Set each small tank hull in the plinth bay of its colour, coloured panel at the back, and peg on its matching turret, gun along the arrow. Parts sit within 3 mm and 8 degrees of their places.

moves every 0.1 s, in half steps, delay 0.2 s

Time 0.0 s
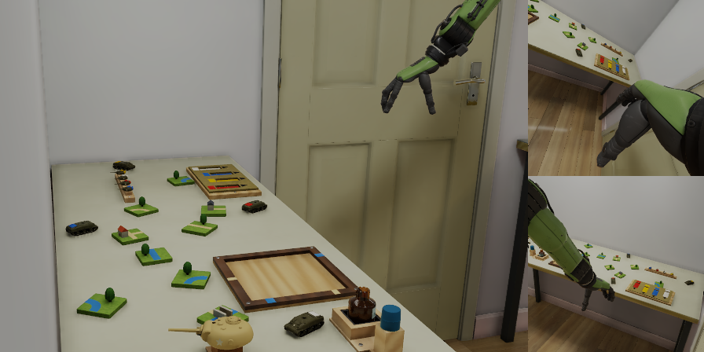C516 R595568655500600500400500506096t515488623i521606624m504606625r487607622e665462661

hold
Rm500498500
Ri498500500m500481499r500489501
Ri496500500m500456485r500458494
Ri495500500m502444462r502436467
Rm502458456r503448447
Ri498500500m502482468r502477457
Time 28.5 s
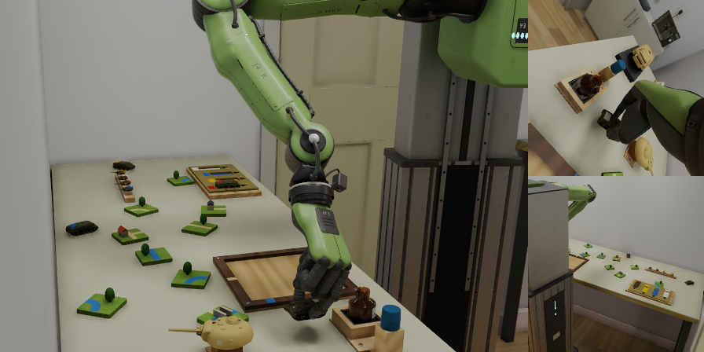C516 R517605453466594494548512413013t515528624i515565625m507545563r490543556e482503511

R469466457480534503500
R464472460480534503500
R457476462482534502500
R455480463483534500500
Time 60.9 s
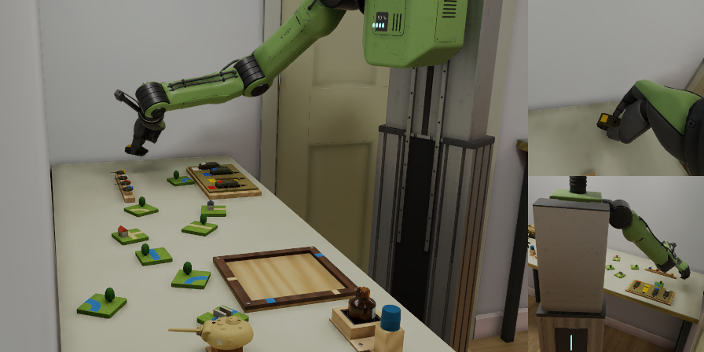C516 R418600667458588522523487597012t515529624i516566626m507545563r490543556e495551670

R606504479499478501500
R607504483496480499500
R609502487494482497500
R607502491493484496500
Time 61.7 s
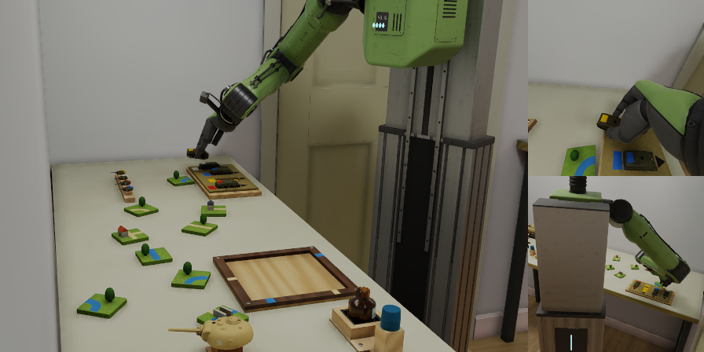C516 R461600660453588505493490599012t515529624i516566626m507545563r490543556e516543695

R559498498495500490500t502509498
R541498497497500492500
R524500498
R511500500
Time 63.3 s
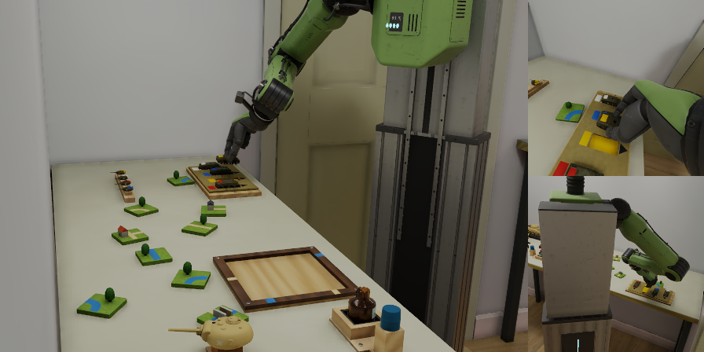C516 R479599644462592493473496596012t516529624i516565626m507545563r490543556e515541692

hold
hold
hold
hold
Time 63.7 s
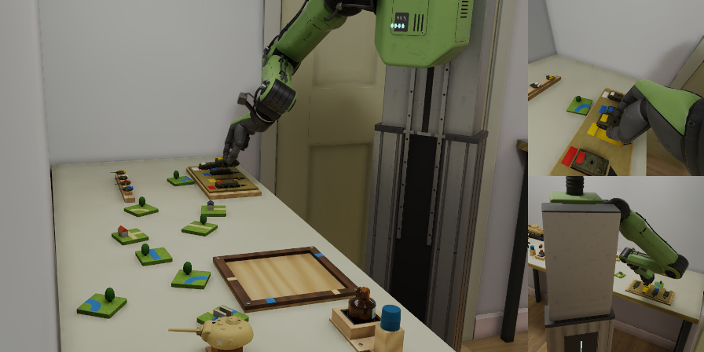C516 R479599640463592491468496595012t516529624i516565626m507545563r490543556e513541690

R500508500500500497500
R500516500
R500526500500500494500
R503532500498498493500
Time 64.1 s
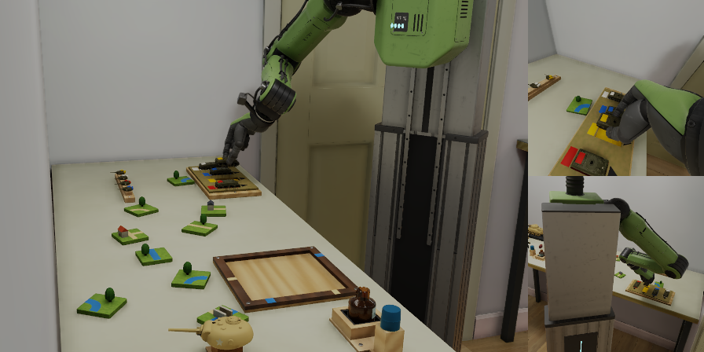C516 R479600640463593491468496595012t516529624i516565626m507545563r490543556e513541690

R503528500498498493500
R501522501
R500516500500500497500
R499512499
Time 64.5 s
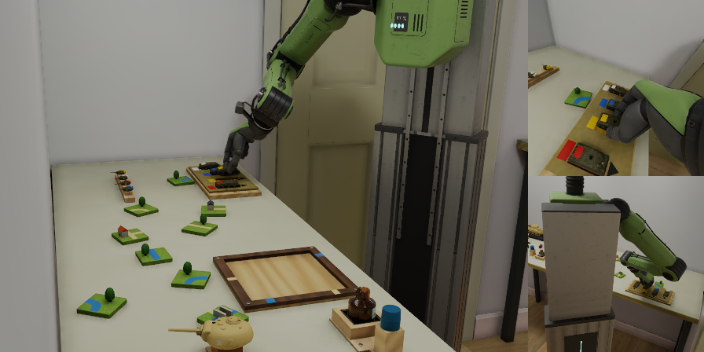C516 R480606640467594490467498594012t516529624i516565626m507545563r490543556e516544690

R499508499499500499500
R500506500
R501504499
R501502499
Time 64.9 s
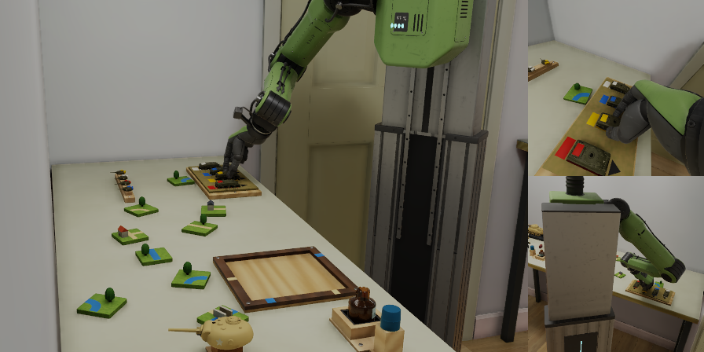C516 R479609640469594490467499594012t516529624i516565626m507545563r490543556e517545689

R501504499
hold
R500502500500500500500
hold
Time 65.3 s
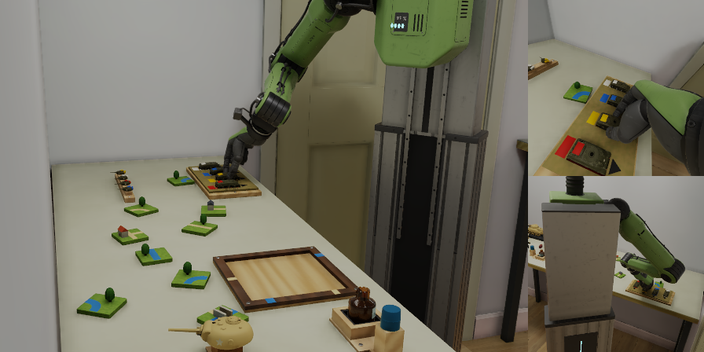C516 R479610640469595489467500594012t516529624i516565626m507545563r490543556e518545689

hold
Rt500507498i500493498
Rt500502499i500497499
Rt500499500i500501500
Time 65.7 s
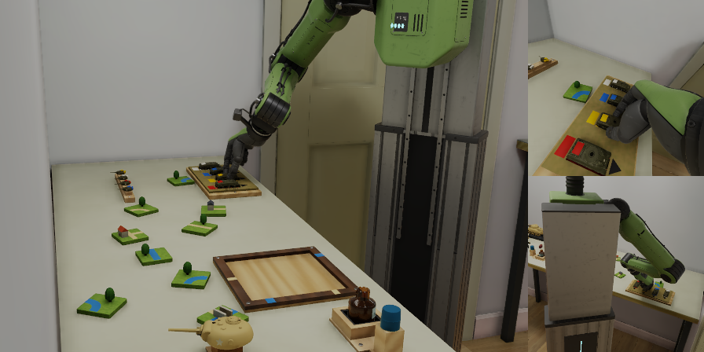C516 R479610640469595489467500594012t516529624i516565626m507545563r490543556e518545689

Rt500498500i501502500
Rt500497500i500504500
Rt500496500i500504500
Rt500493500i500506500m500499505r500498504
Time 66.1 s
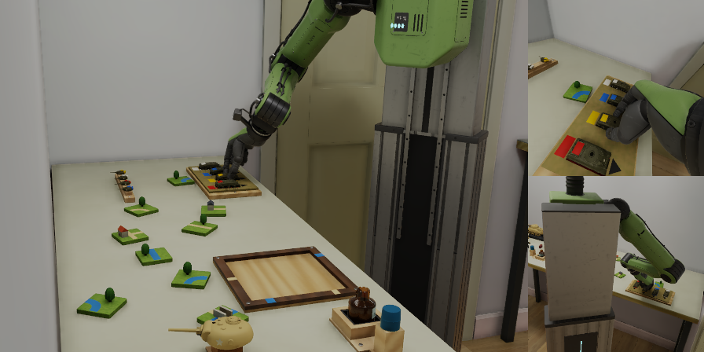C516 R479610640469595489467500594014t516527624i516567626m507545563r490543556e518545689

Ri500505500m500499506r500497506
Rm500500506r500498508
Rt499499500m500500506
Rm499500505r500500504
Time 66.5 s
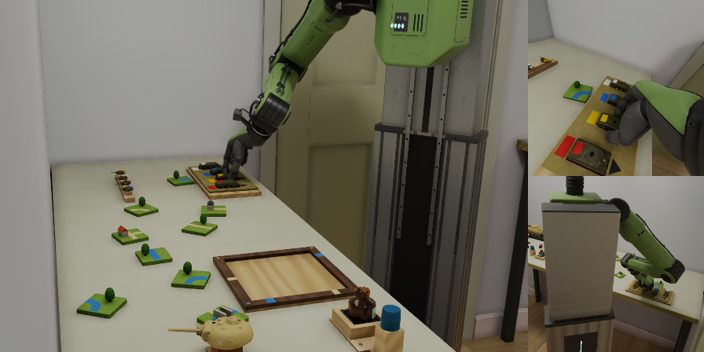C516 R479610640469595489467500594023t516521624i516573625m507544567r490541559e518545689

R501494499m499499504
R501486499501500501500
R500474500502500504500m500500501r500500501
R500464500503500506500i499500500
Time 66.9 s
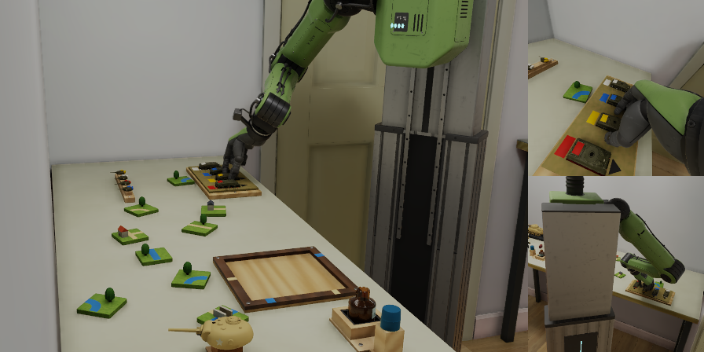C516 R479610640469595490467500594025t515520624i516574625m506544573r490540565e518545689

R501462499503498506500
R501464501503498506500
R501478501
R500492500
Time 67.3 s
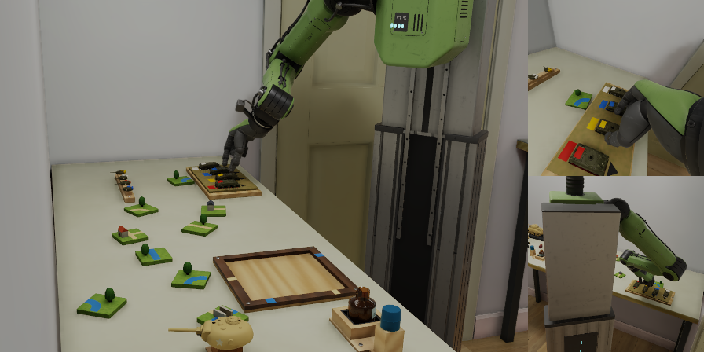C516 R480603640466594491467497594025t515520624i515575625m506543574r490540566e515543690

hold
hold
Rt500499500i500501500
Rt500492501i500509501
Rt500481501i500520501
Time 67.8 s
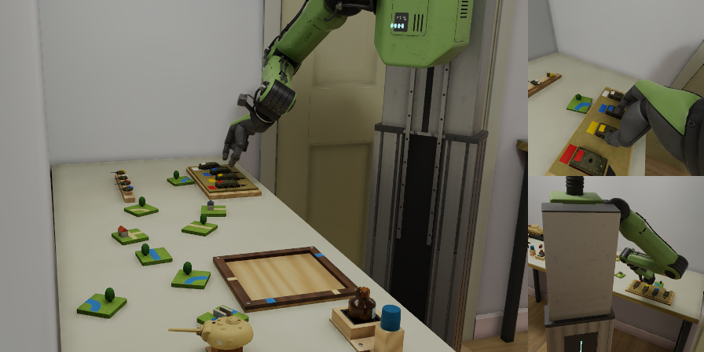C516 R480600640464593492466496594025t515520624i515575625m506543574r490540566e513541690

Rt500473499i500525499
Rt500476498i500521497
hold
hold
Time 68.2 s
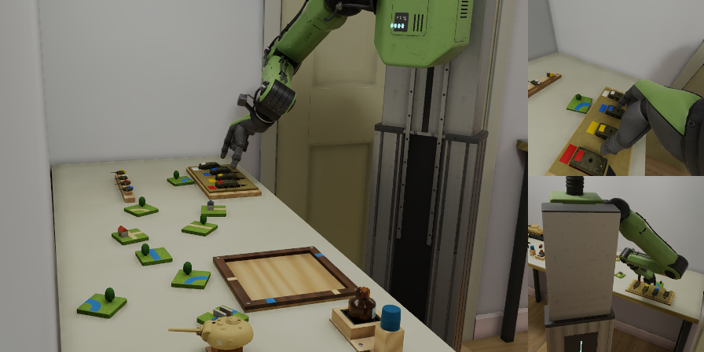C516 R480600640464593492466496594058t515498625i515598626m506544574r490540566e513541690

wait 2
R499500499t500502501i500499501
R487500493500498503500t500514501i500491501
R473500485499496504500t500516500i500489501
R455500474500494506500t500513501i500485496
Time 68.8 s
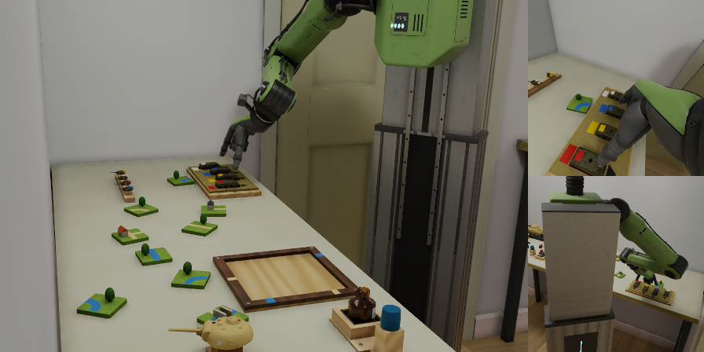C516 R479600640464593492466496594071t515488623i515605624m506544574r490540566e513541690

R442500465500494506500i501486490
R428500457503496506500t501501499i501486483
R417498451504498504500i501489487
R409498447504502501500t500503494i501490493
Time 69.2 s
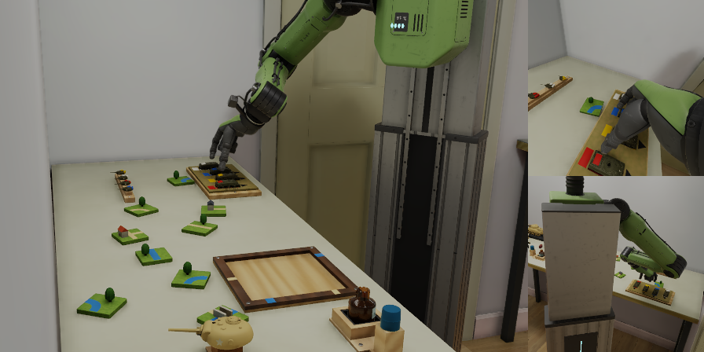C516 R471600635462592490463495593045t515505627i515586621m506544574r490540566e510543686

R405498446506504497500t500509487i501490498
R404496447506506494500t501511483i501495500
R401494450505510491500t501510487i501495500
R404498453505512486500t501509493i501496500
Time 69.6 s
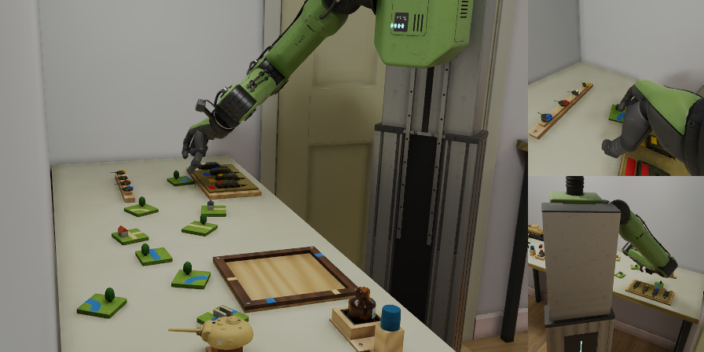C516 R452600625461592494464491593034t515509620i517572608m506544574r490540566e503552672

R413502456504514479500t501510498i500496500
R430510464502516474500t501506499i500499499
R451518473502516474500t500501499i500497499m500500499r500500499
R471520481501514476500t500500499i500499500m500500501r500501500
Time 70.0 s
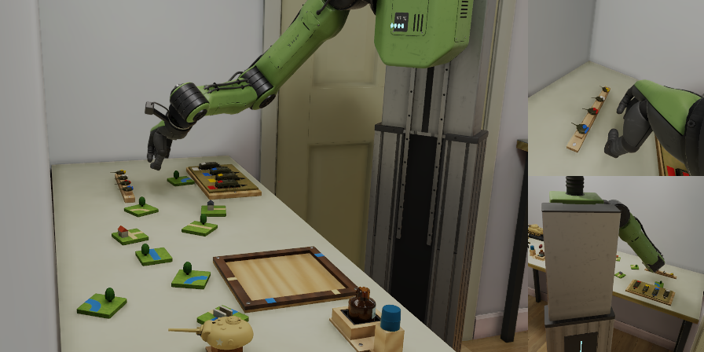C516 R432600615472596500471491595019t517521607i518566608m506544574r490540566e495557651

R483516486499512480500t500503500m500500501
R491512492500508486500m500500501r500500501
R496508496500506492500
R499504499t500501499i500498499m500500499r500500499
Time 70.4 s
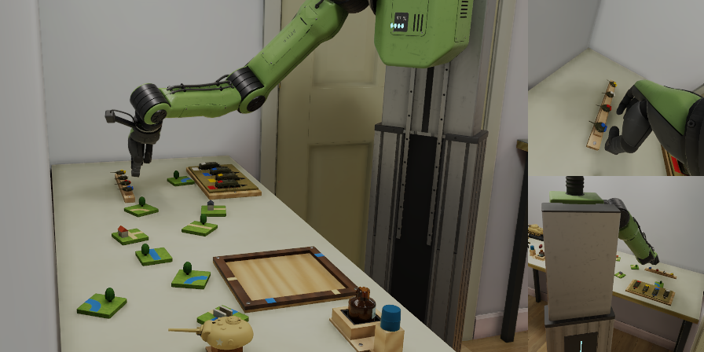C516 R425604610490599503480495598015t517524606i517565608m506543574r490541566e489555634

Rt500502500i500501500m500501500r500500499
R501498499500500500500i500501500m500501500r500500499
Ri500501500m500500501r500500501
R499500499
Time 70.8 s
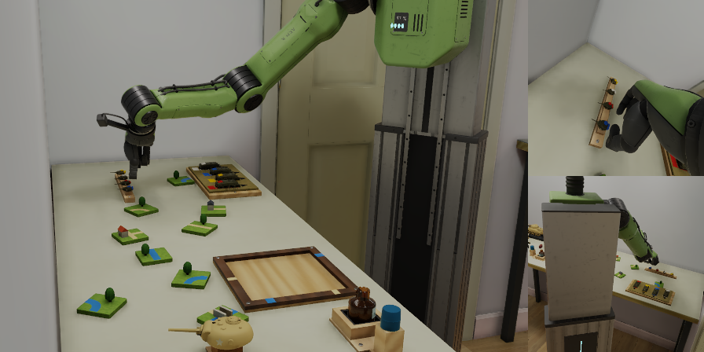C516 R424605610494600503483496598012t517528606i518565607m506543574r490540565e488555631

R494506500
R492514500497500503500
R490522499497500503500
R490526499496500502500
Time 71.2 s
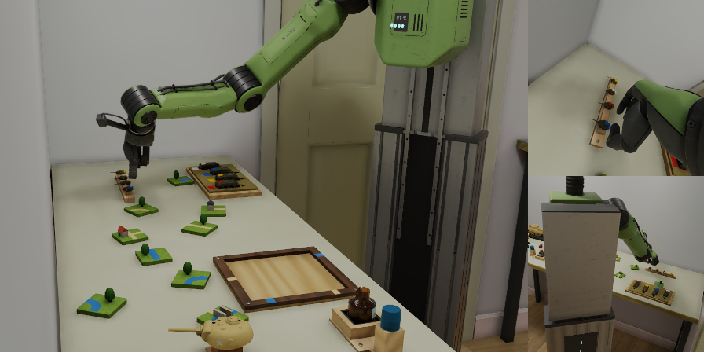C516 R424605609494600503483496598011t517529606i518566608m506543575r490540566e488554630

R493524499496500502500
R496520499
R499516499
R500514500499500499500
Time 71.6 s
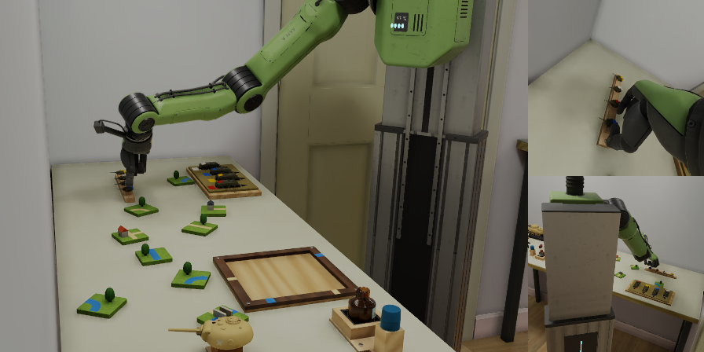C516 R422611609493600500483499599011t517529606i518566608m506543575r490540566e488555629

R500512500
R500508500
R500506500
R500504500
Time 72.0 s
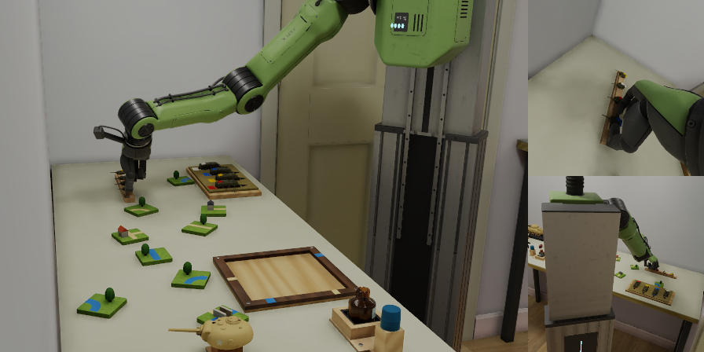C516 R422614609493600499483500599011t517529606i518566608m506543575r490540566e489555628

hold
R501502499500498500500t501499500
hold
R500502500500500500500
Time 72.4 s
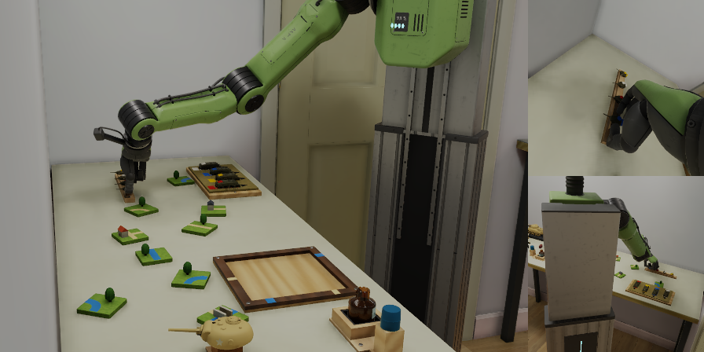C516 R421614609493600499483500599011t517529606i518566607m506543575r490540566e489555628

hold
Ri499499501
Rt500504501i500496501
hold
Rt500504500i501495500
R500502500t500498500i501495500
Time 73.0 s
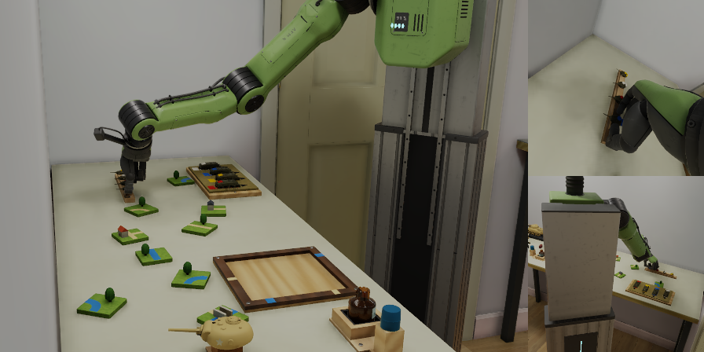C516 R421614609493600499483500598011t518529606i518565607m506543575r490540566e489555628

Ri501495500
Rt500500499i500499499m500500499r500500499
Rt500505498i500498498m500500497r500500497
R501502499t500507497
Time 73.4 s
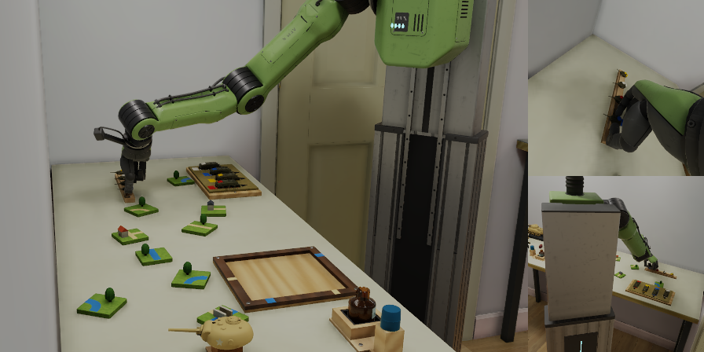C516 R421614609493600499483500598008t518529607i519560608m506543574r490540566e489555628

Ri500496498m500500497r500500497
Ri501495498m500500497r500500497
Rt500504498m500500497
Rm500500497r500500497
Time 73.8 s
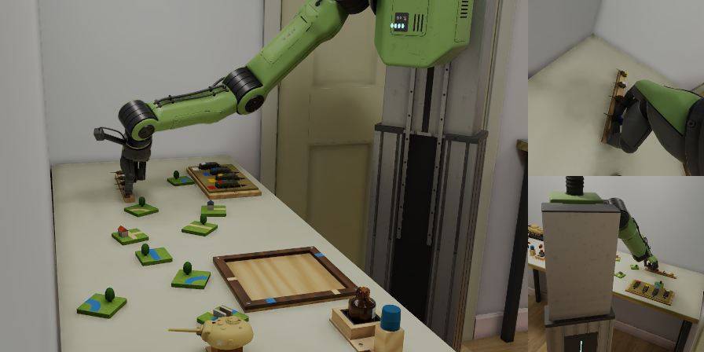C516 R422614609493600499482500598006t518531606i518561607m506543571r490541563e489555628

hold
R500500500t500504498m500500497r500501497
R500494500
R499486499501500501500m500500497r500501497
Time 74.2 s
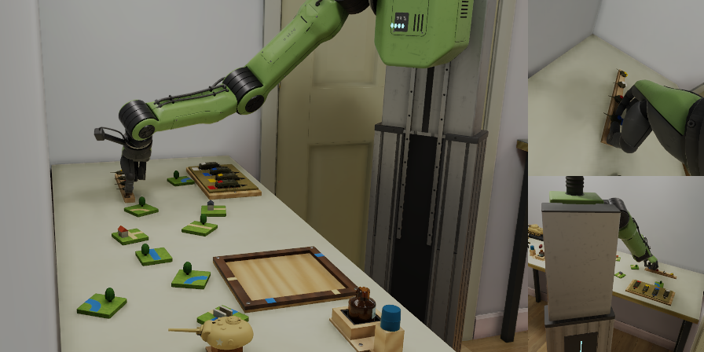C516 R422614609493600499482500598006t518532606i518561607m506544568r490541560e489555628

R496476496500498503500
R494470494500494503500m500501498r500501498
R496474499502484504500
R496484502500476506500
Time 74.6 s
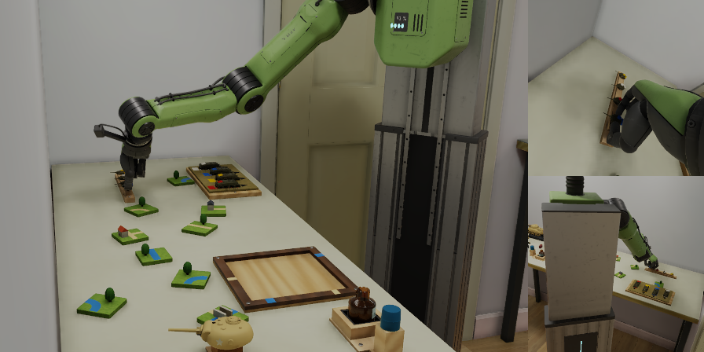C516 R421612609492600499482500598006t518532606i518561608m506544565r490542557e488555629

R497488503502468507500
R497484500502464507500
R497482497503464508500
R496480496502464510500
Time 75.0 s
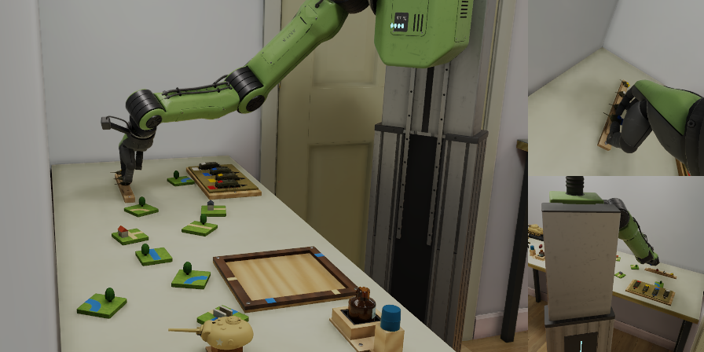C516 R420608609489599498466498594006t518532606i518561608m506545564r490543556e490556635

R494480494502462510500
R494480492503462508500
R497482492503464508500
R498484490505462510500
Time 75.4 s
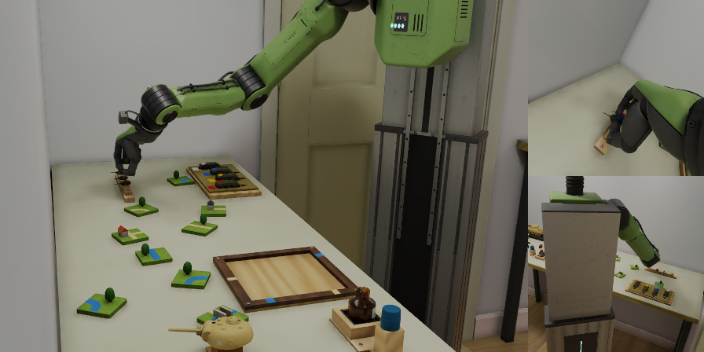C516 R419603608483598496442493581006t518532606i518561608m506545564r490543556e491555645

R500486492505462510500
R500490492505464510500
R500494492503464508500
R503496491503462508500
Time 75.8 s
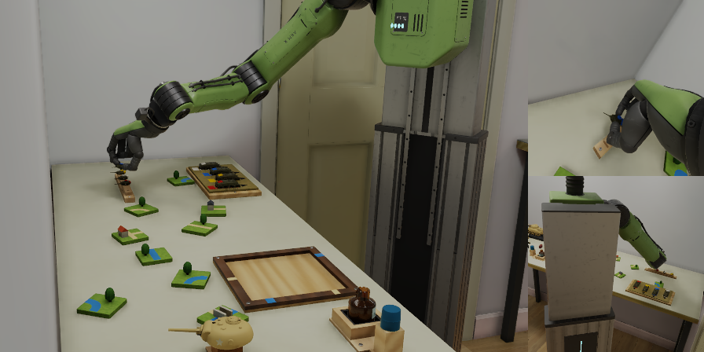C516 R418600606478597494423486562006t518532606i518561608m506545564r490543556e492553654

R504498490504462507500
R505498491504462507500
R505500491504462507500
R507502490504462507500
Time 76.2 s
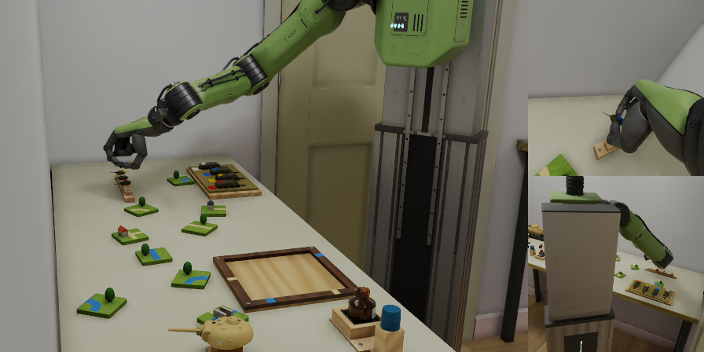C516 R418599604474596491410479538006t518532606i518561608m506545564r490543556e492548663

R508502491506462506500
R510502493506462506500
R510502493504462504500
R510502493504464504500
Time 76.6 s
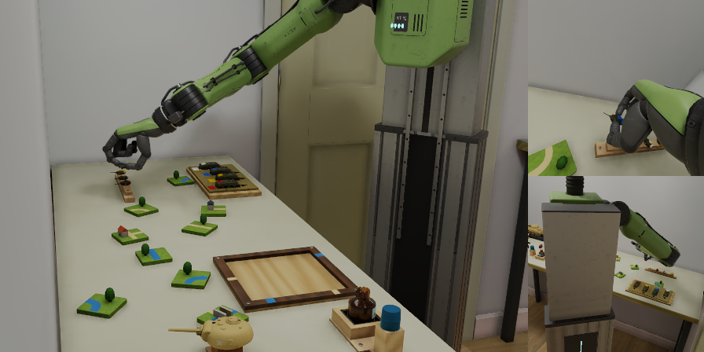C516 R419599602472595487404474511006t518532606i518561608m506545564r490543556e492542670

R510502493506462503500
R511502494506462503500
R513502495506462503500
R513500495506462500500
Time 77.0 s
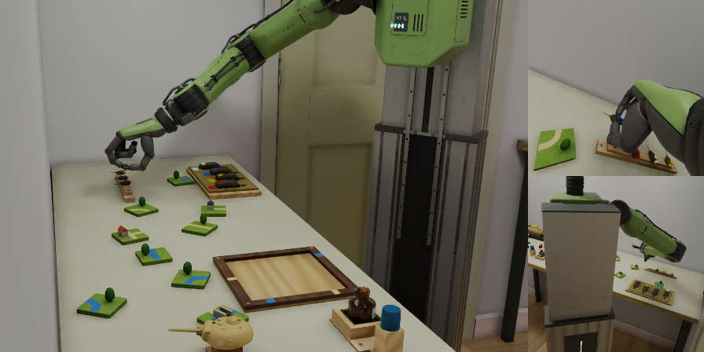C516 R421599601474595483406471483006t518532606i518561608m506545564r490543556e489534675

R514500497506462500500
R514498497506462500500
R514498497506462500500
R514496497506462500500
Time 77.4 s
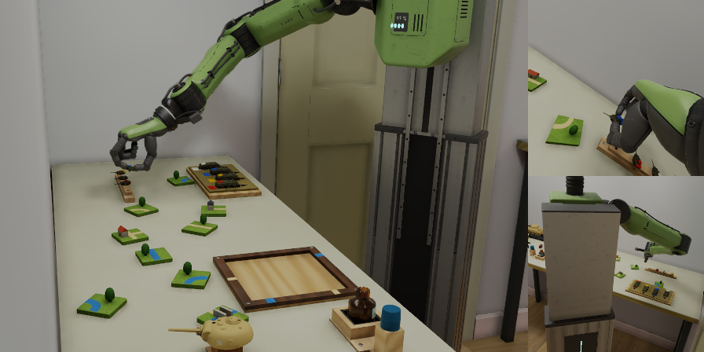C516 R424599600478596481415471456006t518532606i518561608m506545564r490543556e486525678

R516496498507462498500
R518494498507462498500
R517494500507462498500
R517494500507462498500
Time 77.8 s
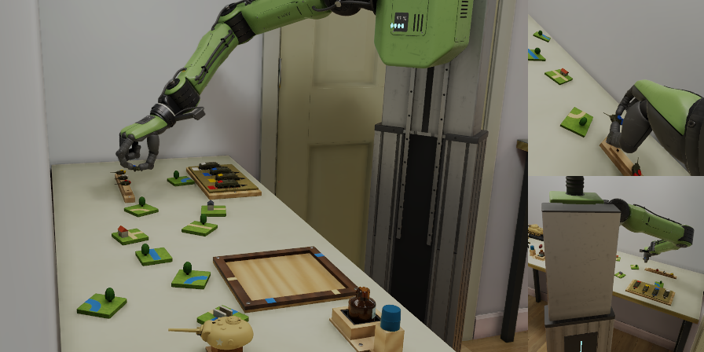C516 R428599599484597480431474433006t518532606i518561608m506545564r490543556e482516677

R518492501507462498500
R520492502508464497500
R520490502507464496500
R520488502507462496500
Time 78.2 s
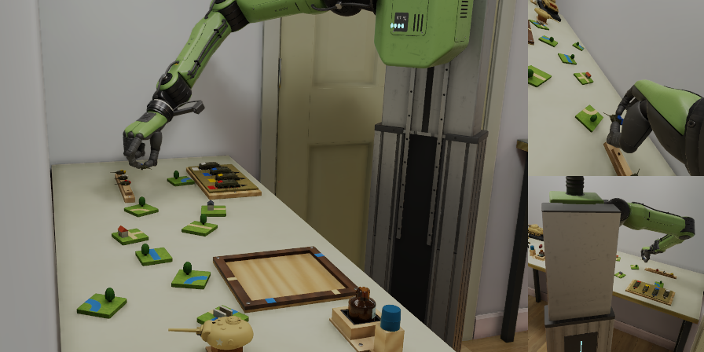C516 R432598599490598481452479415006t518532606i518561608m506545564r490543556e478508674

R518488504507462496500
R520486505507462496500t500503499i501493497m500501499r500501500
R520486505507462496500
R521486507507462496500
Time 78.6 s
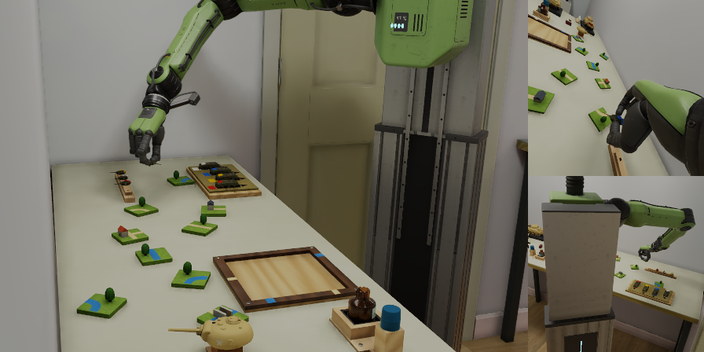C516 R436595600498599485477485404006t518532606i518561608m506545564r490543556e473500669

R521484507506462494500
R521484507506462494500
R519484507507464496500
R519484507506466494500
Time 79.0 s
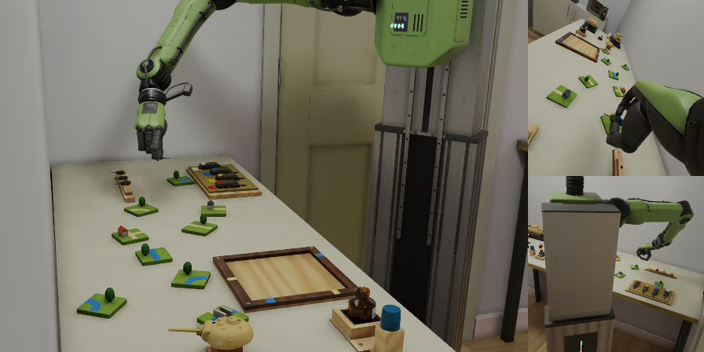C516 R441592601505599490504489401007t518531607i518561608m506545563r490543556e470494663

R516486507506470494500
R513488504504476496500
R509490503503482497500
R507494501503488497500
